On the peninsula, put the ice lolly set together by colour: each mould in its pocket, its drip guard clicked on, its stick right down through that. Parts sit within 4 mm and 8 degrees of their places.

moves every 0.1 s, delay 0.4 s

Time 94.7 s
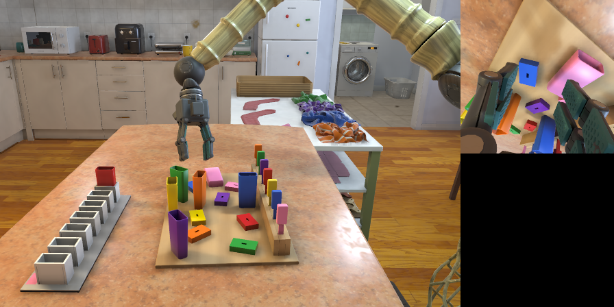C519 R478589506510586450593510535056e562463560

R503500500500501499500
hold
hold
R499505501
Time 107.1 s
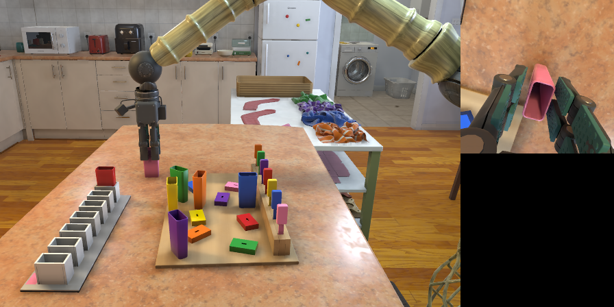C519 R443591516500600499491501600036e545471534

hold
hold
R499489498500501500500
R496477495500503500500
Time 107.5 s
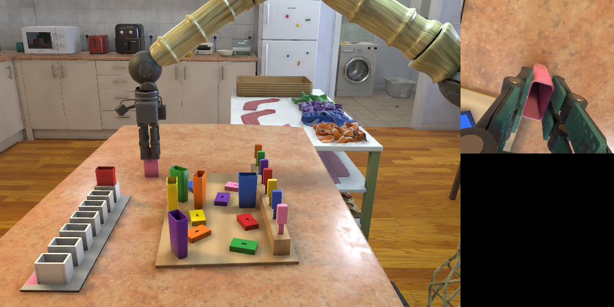C519 R443591517500600499491501600023e545471534

R489470488500506500500
R481468481500510500500
R475470477500512500500e491504477
R473472475500513500500e489508476
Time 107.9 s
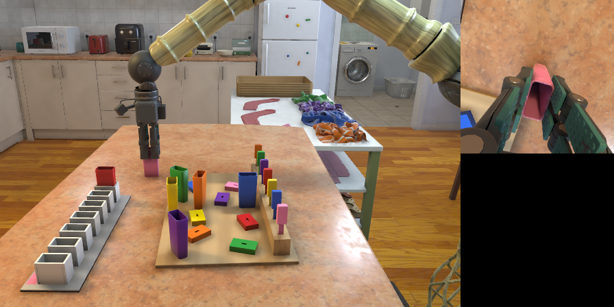C519 R443589516500600500491500600022e545470534

R473472476500513500500
R473471475500513501500
R474472476500513501500
R477475478500512501500
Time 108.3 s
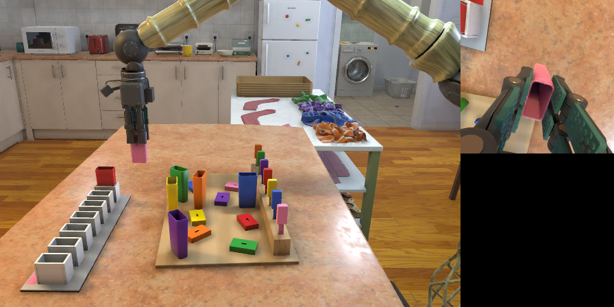C519 R435576509500600500505500600022e544469526

R481481483500509501500
R487486488500506501500
R494493493500504500500
R499497498
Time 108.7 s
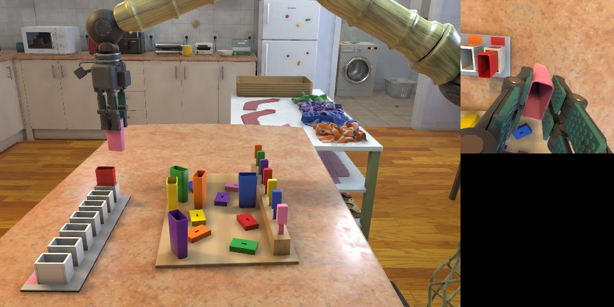C519 R423563499500600499525501597022e539474514

hold
hold
hold
hold
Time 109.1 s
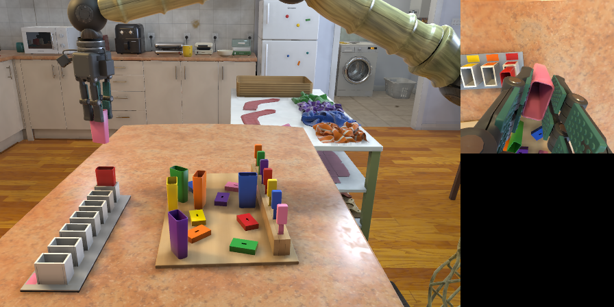C519 R417557493500600499535501594022e536479507

B500500504
B500500516
B500500533
R500500495 B500500548
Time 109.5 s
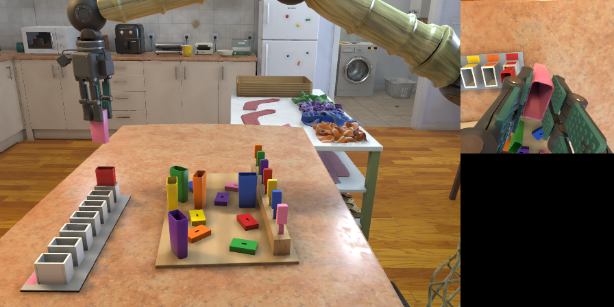C519 R417557493500600499535501594022e536480507

R500500494 B500500559
R501499496 B500500564
B500500564
R501498500500499501500 B500500559
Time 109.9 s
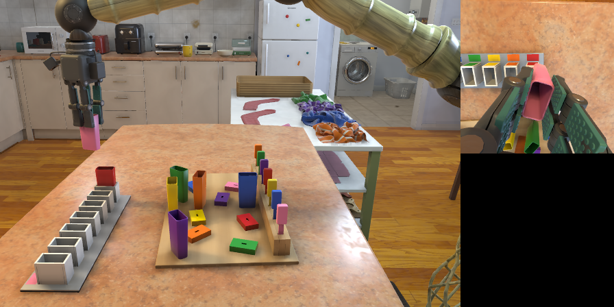C519 R415557474500600499529501596022e533480499

B500500550
R501499501 B500500536
B500500519
R500499504
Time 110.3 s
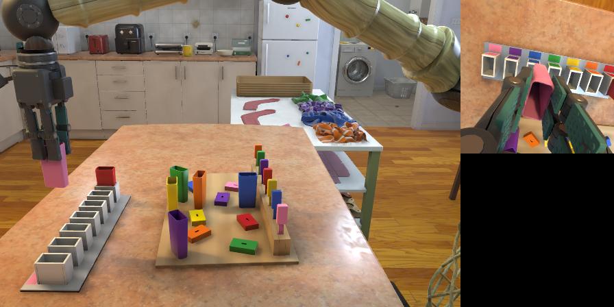C519 R417558420500600500510500600022e528480468

R499499505499501500500
hold
hold
hold
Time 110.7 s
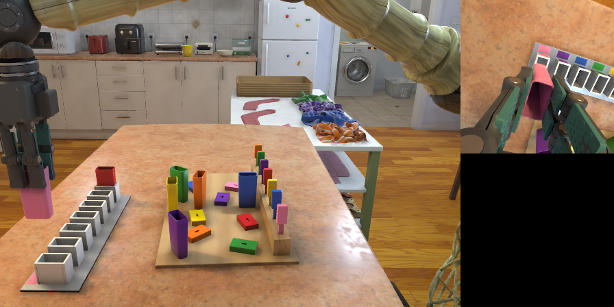C519 R422557395499600500500500600022e528479450

hold
hold
hold
hold
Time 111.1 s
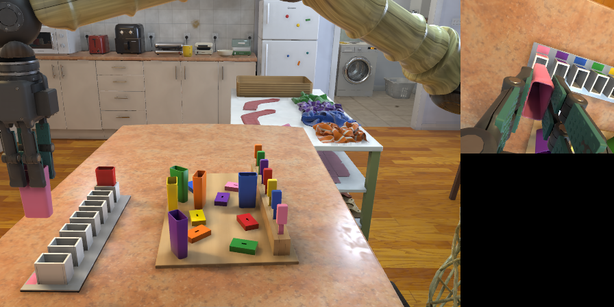C519 R421557397499600499501501600022e528479451

R501501500
R500512504
R499524508500501500500
R499529507
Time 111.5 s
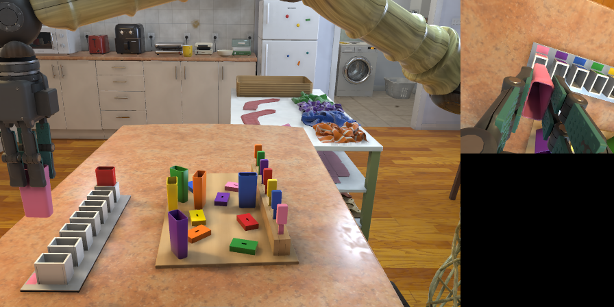C519 R421557397499600499501501600022e528479451

R500525503
R501513499
hold
hold
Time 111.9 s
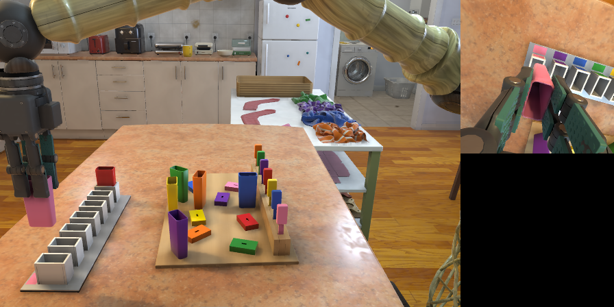C519 R421565399500600499502501600022e527481452

R501499500
R501501500
R503507499
R506513498
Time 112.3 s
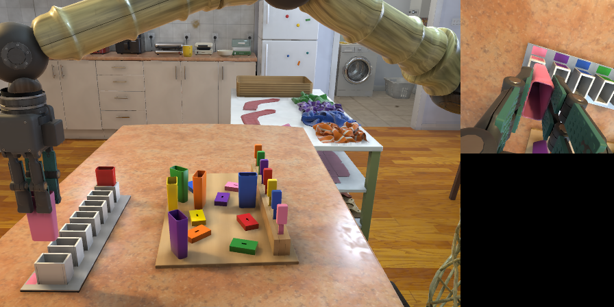C519 R421570399499600499502501600022e526483452

R506514497500499500500
R505512497
R503511498
R502511500
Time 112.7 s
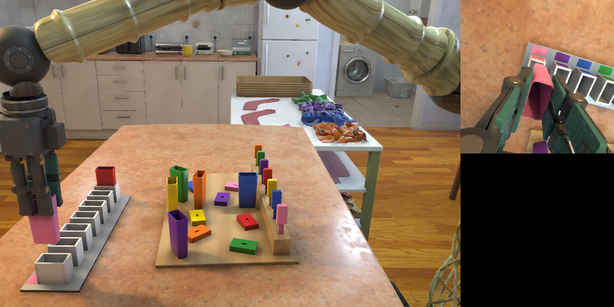C519 R422572399500600499502501600022e526482452

R501516500
R501522500
R500524500
R500521500
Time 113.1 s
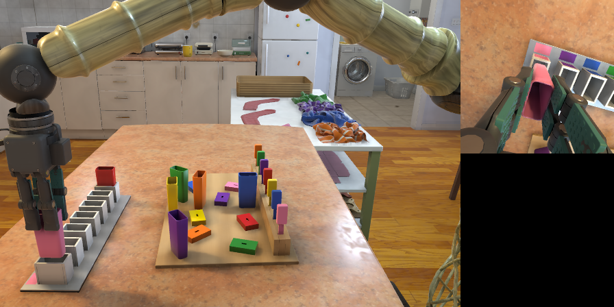C519 R423578398500600499501501600022e526483451

R501512500
hold
hold
R501499500500500500510
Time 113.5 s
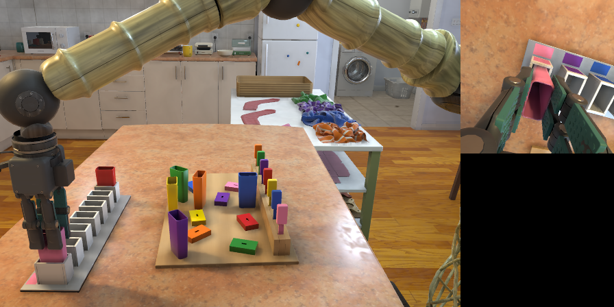C519 R423588398500600499501501600022e524487451

R501499500500500500508
hold
hold
R501492499
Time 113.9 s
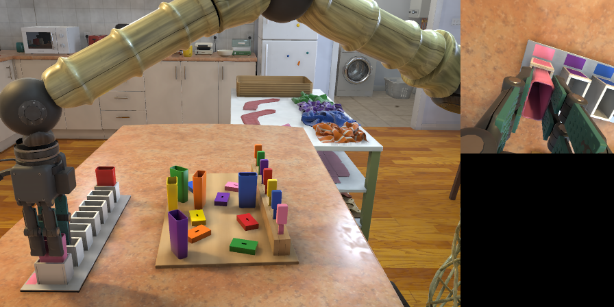C519 R423590398499600499501501600023e524488450

R501481499
R502468500
R504458501501502500500
R511464504501506500505
